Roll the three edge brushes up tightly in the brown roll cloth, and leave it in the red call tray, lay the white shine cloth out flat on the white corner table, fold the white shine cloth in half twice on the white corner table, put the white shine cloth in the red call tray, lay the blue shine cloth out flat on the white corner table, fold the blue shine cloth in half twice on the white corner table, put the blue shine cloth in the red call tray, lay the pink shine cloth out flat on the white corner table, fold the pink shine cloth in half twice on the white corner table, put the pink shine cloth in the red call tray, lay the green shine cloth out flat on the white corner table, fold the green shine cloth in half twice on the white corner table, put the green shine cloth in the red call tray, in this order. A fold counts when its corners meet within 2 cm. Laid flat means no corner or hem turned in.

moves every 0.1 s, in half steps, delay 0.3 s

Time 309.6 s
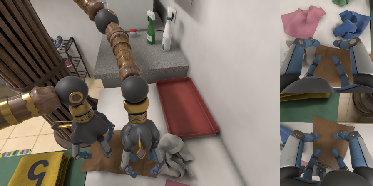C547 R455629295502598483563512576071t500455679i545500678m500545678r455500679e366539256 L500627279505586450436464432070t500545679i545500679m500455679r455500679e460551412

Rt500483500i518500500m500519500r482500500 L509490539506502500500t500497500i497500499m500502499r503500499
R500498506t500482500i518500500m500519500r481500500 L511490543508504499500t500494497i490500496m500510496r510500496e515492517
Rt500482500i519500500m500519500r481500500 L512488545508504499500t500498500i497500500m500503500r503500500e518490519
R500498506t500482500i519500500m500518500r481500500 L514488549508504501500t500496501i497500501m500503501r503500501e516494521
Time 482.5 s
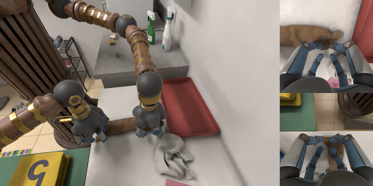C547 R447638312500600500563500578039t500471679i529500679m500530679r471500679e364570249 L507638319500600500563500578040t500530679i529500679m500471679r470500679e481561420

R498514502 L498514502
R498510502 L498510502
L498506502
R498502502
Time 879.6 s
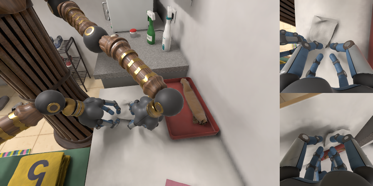C547 R464633333553580530563440549040t500470679i529500679m500530679r471500679e345576248 L494631330463586536568498573040t500530679i529500679m500470679r470500679e452559384

L493496509
Lt500501500i502500500m500499500r499500500
L499500510498500500500t500507500i507500500m500493500r494500500e530486526
L499500512494502500500t500510500i510500500m500490500r491500500e569470561
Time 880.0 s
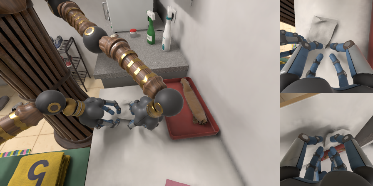C547 R464633333553580530563440549040t500470679i529500679m500530679r471500679e345576248 L494631330463586536568498573040t500530679i529500679m500470679r470500679e452559384

L496496520492500501500r492500500e587464581
L492488523486500499500
L488492529482500499500
L490490531478502502500
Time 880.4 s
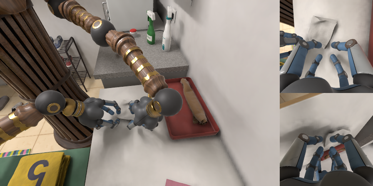C547 R464633333553580530563440549040t500470679i529500679m500530679r471500679e345576248 L494632331464587534569500573057t500539679i538500679m500462679r463500679e465552396

L491492533474502502500
R498498502 L493494537472502500500e557494610
L493492541470502500500
L493494543468502503500
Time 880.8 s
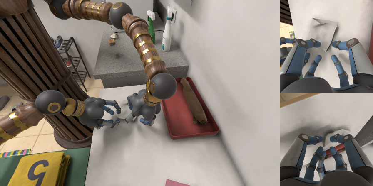C547 R464633333553580530563440549040t500470679i529500679m500530679r471500679e345576248 L492631337465591522570510570060t500540679i539500679m500460679r461500679e481544418

L491496543468502503500
L491494539470502500500
L493494537472502500500
L493496537474502502500e513514585
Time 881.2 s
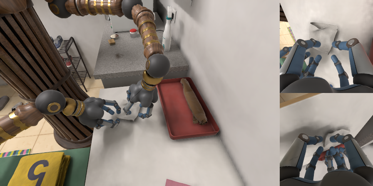C547 R464633333553580530563440549040t500470679i529500679m500530679r471500679e345576248 L491630345466594501572525565060t500540679i539500679m500460679r461500679e491544444

L495496533476502502500
L494494527478502502500
L496496520484502501500
L497498516490502501500
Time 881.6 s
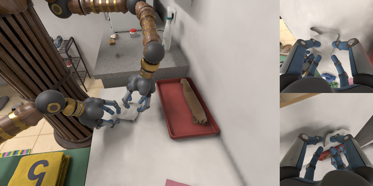C547 R464633333553580530563440549040t500470679i529500679m500530679r471500679e345576248 L489629351467593483573537557060t500540679i539500679m500460679r461500679e494546465

hold
hold
hold
hold
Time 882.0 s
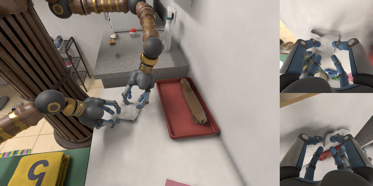C547 R464633333553580530563440549040t500470679i529500679m500530679r471500679e345576248 L489628354466591475574542553060t500540679i539500679m500460679r461500679e494548473

hold
hold
L498500502
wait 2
L500502502498500502500
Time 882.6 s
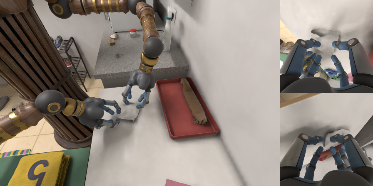C547 R464633333553580530563440549040t500470679i529500679m500530679r471500679e345576248 L489628354466591476574542553060t500540679i539500679m500460679r461500679e494549473

L500506500496500504500
L500512500494500506500
L500514500494500506500
L500514500494498506500
